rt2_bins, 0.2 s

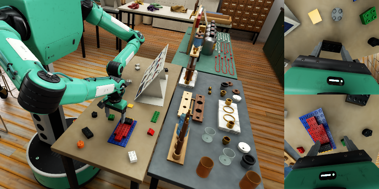R 471 -68 796, 0 0 -100, -100 5 0, 82. L 368 114 767, 0 0 -100, -48 -88 0, 62. Base. Camera 824 -684 1475, -27 76 -59, 92 38 8

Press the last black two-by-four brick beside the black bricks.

0 103 103 128 127 129 107 64 143 110 142 129 128 100 132 128 128 128
